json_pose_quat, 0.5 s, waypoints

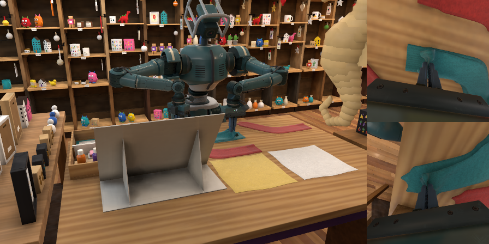R 290 -243 45, -1 -1 -100, 83 55 -1, 3. L 420 -5 45, -1 -1 -100, -1 -100 1, 4. Base. Camera 1633 -662 560, -90 30 -33, 32 95 -1
{"right": {"position": [0.290, -0.243, 0.045], "rotation": [0.001, -0.473, -0.881, 0.007], "gripper": 0.003}, "left": {"position": [0.420, -0.005, 0.045], "rotation": [0.003, 1.000, -0.006, -0.004], "gripper": 0.004}, "base": [0.000, 0.000, 0.000]}

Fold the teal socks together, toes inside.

{"right": {"position": [0.279, -0.237, 0.019], "rotation": [0.001, -0.472, -0.881, 0.006], "gripper": 0.000}, "left": {"position": [0.409, 0.000, 0.020], "rotation": [0.003, 1.000, -0.007, -0.004], "gripper": 0.006}}
